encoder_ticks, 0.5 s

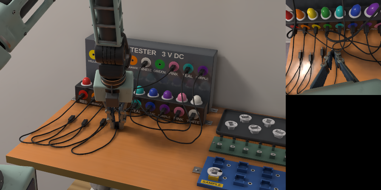R joints 35 49 18 105 -25 5 -3, 599 -165 23, 42 1 -91, 3 -100 0, 11. Torso joints 377. Camera -472 -319 610, 90 7 -42, 9 -100 2
2442,2606,2251,3240,1768,2108,2012,11,377

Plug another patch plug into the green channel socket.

2448,2568,2234,3311,1771,2070,2016,0,377
